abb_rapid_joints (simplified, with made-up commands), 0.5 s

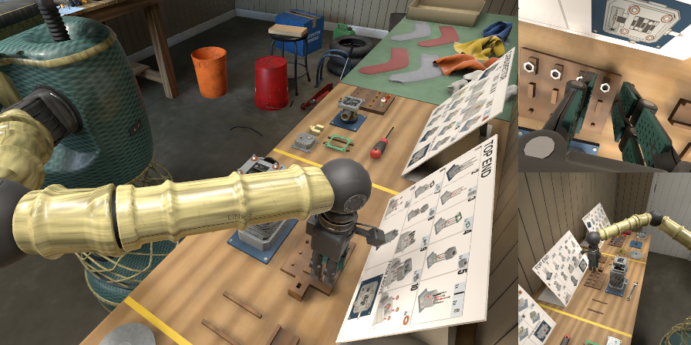R joints 112 42 65 82 -73 -83 -130, 864 -293 66, 0 0 -100, -25 -97 0, 32. Torso joints 464. Base. Camera 877 -678 655, -27 70 -66, 94 33 -4
MoveAbsJ [111.7,41.8,65.2,82.1,-72.5,-82.7,-129.7], v10, fine, tool0;
g_MoveTo 32.2;
Set_torso [463.7];
Set_base [0.0,0.0,0.0];

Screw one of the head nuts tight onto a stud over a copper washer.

MoveAbsJ [111.2,41.8,64.4,82.1,-72.6,-81.6,-130.5], v20, fine, tool0;
g_MoveTo 23.2;
